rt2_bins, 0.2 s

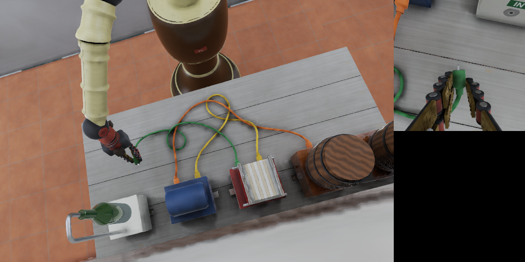R 637 -407 88, 20 6 -98, 22 -97 -1, 21. Base. Camera 943 -71 1119, -31 -5 -95, 26 96 -14

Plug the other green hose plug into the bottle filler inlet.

0 155 96 122 126 128 106 254 128 128 128
